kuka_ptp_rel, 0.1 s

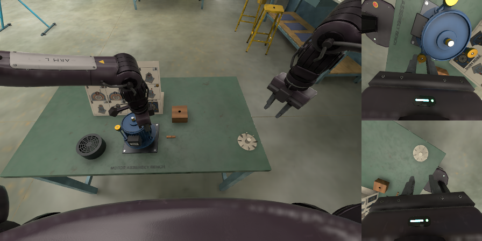R joints 144 59 -143 110 -79 22 9, 439 -348 1081, 0 0 -100, -85 -53 0, 38. L joints 106 32 -119 104 -67 9 88, 465 133 960, 0 -1 -100, 95 30 0, 24. Torso joints 782. Base. Camera 128 -4 1482, 57 -2 -82, -3 -100 0

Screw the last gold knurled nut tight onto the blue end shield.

R: PTP_REL {A1 0.03, A2 -0.04, A3 0.03, A4 -0.02, A5 -0.04, A6 0.05, A7 -0.01}
L: PTP_REL {A1 1.22, A2 -0.52, A3 -1.58, A4 0.16, A5 1.35, A6 0.93, A7 -10.45}
L: GRIP(15.5)
